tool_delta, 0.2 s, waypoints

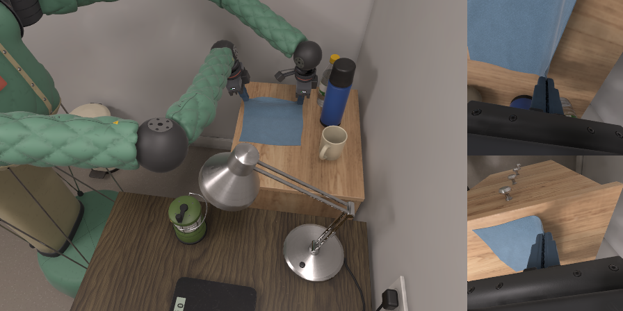R 2 900 936, 32 95 3, 12 -7 99, 2. L 200 901 911, 1 100 8, 12 -8 99, 2. Camera 1736, -4 80 60, 100 5 0

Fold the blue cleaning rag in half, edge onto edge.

R499499499500500500498 L500498499500500500499
